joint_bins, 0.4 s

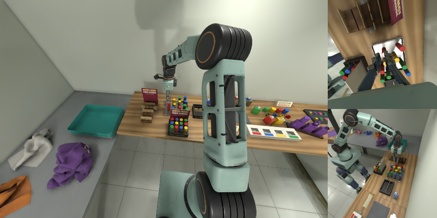R joints -7 40 17 85 -13 56 -63, 562 180 129, 0 0 -100, 100 1 0, 15. Torso joints 397. Base. Camera -3 144 680, 65 7 -76, 11 -99 0

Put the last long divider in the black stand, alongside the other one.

93 149 128 95 124 141 159 28 128 128 128 128
